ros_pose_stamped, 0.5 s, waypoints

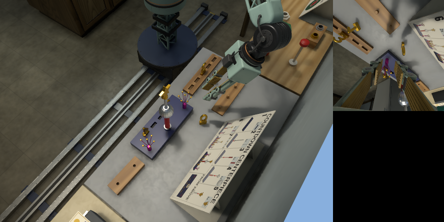R 730 -630 175, -38 -29 -88, 62 -79 -1, 39. Base. Camera 980 -1179 1077, -32 36 -87, 79 61 -4
pose: {position: {x: 0.7303, y: -0.6302, z: 0.1751}, orientation: {x: 0.916, y: 0.318, z: -0.233, w: 0.076}}
gripper: {position: 0.0392}
base: {forward: 0.0000, left: 0.0000, turn_left: 0.000}

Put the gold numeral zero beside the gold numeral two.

pose: {position: {x: 0.7825, y: -0.6550, z: 0.1165}, orientation: {x: 0.866, y: 0.351, z: -0.330, w: 0.133}}
base: {forward: 0.0001, left: 0.0000, turn_left: 0.000}
